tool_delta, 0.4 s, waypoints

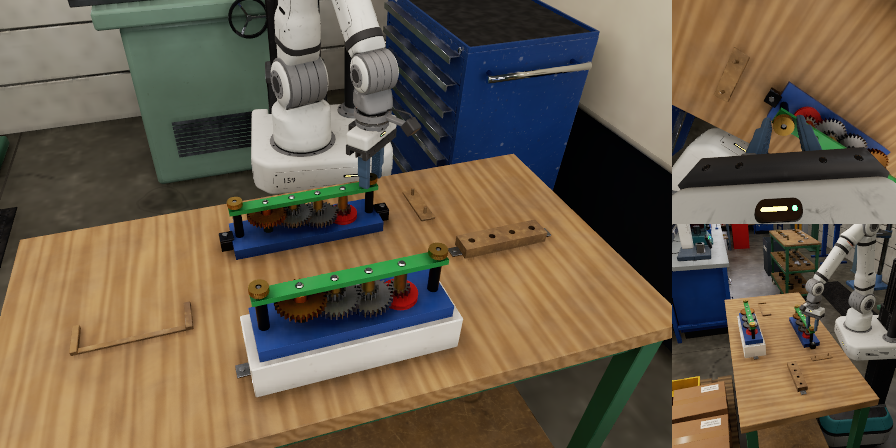R 64 611 906, 0 100 0, -58 0 -82, 36. Base. Camera 724, -1 63 78, 100 1 0

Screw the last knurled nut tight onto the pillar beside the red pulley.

R500500500500500395500 B500500500
